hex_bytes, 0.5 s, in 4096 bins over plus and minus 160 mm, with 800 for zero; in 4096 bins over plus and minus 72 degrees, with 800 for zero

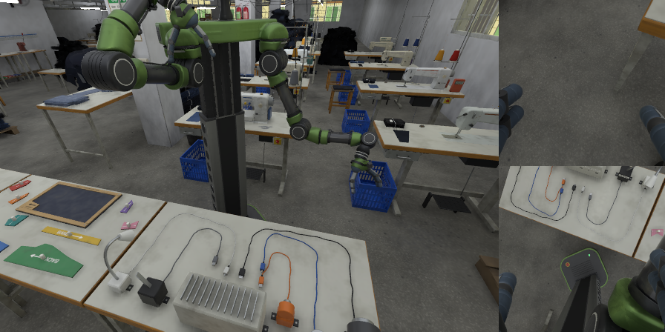R -204 118 875, 12 96 -25, -98 8 -17, 126, tips 0 -75 146, 12 74 147, -12 74 147. L 568 731 878, 23 81 -54, -97 18 -15, 115, tips 0 67 146, 12 -65 147, -12 -65 147. Base. Camera 1646, -1 56 83, 100 2 0

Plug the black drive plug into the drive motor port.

80080080080080080000080080080080080080080080080085095B8178057ECBA362E8007308048008D38038008D3803800800800
